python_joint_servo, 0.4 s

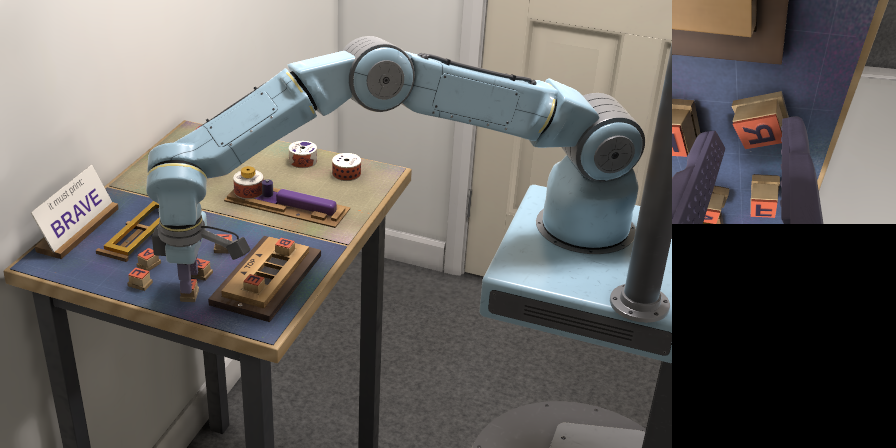R joints -33 63 15 54 -36 75 8, 592 435 36, 0 1 -100, -30 95 1, 38. Torso joints 494. Base. Camera -117 1535 991, 32 -77 -55, -92 -39 0
arm.servo_j([-0.581, 1.105, 0.259, 0.937, -0.623, 1.317, 0.133])
arm.gripper.move(0.038)
torso.move(0.494)
base.move(0.000, 0.000, 0.000)

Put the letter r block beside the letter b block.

arm.servo_j([-0.586, 1.125, 0.254, 0.933, -0.623, 1.307, 0.139])
arm.gripper.move(0.016)
